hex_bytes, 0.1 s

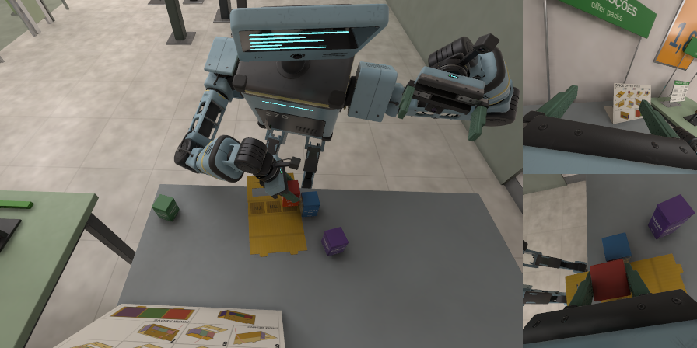R 82 657 437, 57 82 4, 6 0 -100, 50. L 313 320 360, -47 7 -88, -88 -4 47, 110. Base. Camera 747, -2 79 61, 100 2 0

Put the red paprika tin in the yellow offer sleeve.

800800800800800800A39800800800800800800000800800800
